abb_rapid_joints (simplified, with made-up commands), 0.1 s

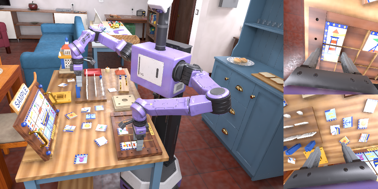R joints 142 70 45 121 -41 -104 109, 422 -300 192, 0 0 -100, 54 84 0, 67. L joints 99 58 64 123 -72 -85 -122, 406 200 33, 0 0 -100, -53 -84 0, 67. Torso joints 717. Base. Camera 979 725 733, -65 -59 -48, -70 71 6
T_ROB_R: MoveAbsJ [141.7,69.7,45.2,120.6,-40.9,-104.2,108.9], v10, fine, tool0;
T_ROB_R: g_MoveTo 66.9;
T_ROB_L: MoveAbsJ [99.0,57.8,64.1,123.4,-71.5,-85.4,-122.0], v10, fine, tool0;
T_ROB_L: g_MoveTo 66.9;
Set_torso [716.6];
Set_base [0.0,0.0,0.0];

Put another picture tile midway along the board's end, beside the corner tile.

T_ROB_R: MoveAbsJ [138.0,68.2,44.5,121.9,-45.9,-98.2,109.1], v150, fine, tool0;
T_ROB_L: MoveAbsJ [103.2,59.3,64.8,125.1,-66.4,-88.8,-121.2], v200, fine, tool0;
Set_base [-0.1,0.0,0.0];
